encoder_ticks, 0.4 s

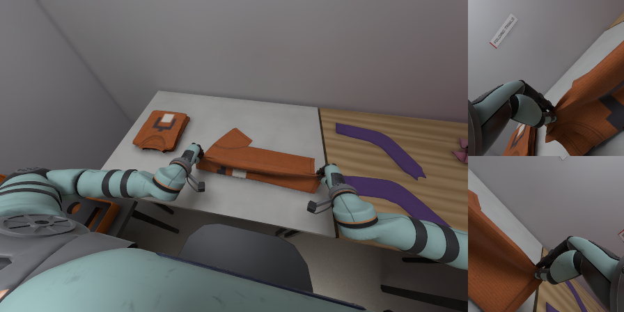R joints 35 69 -70 140 8 -91 122, 402 -213 902, 46 1 -89, 89 1 46, 1, tips 13 28 105, 18 42 105, 3 41 106. L joints 26 65 -61 140 8 -91 116, 396 213 901, 46 1 -89, -89 -1 -46, 0, tips 12 -30 105, 18 -43 106, 2 -42 106. Torso joints 274. Base. Head 12 52. Camera 113 16 1388, 53 13 -84, 21 -98 -2
2444,2832,1249,3639,2143,1016,3440,1,13,28,105,18,42,105,3,41,106,2342,2792,1352,3646,2133,1008,3372,0,12,-30,105,18,-43,106,2,-42,106,274,0,0,2048,2185,2639

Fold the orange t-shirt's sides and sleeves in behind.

2430,2827,1242,3633,2109,1020,3448,0,17,61,89,15,20,93,5,30,99,2331,2785,1343,3638,2101,1013,3377,0,16,-62,89,15,-22,95,5,-31,99,274,0,0,2048,2187,2638
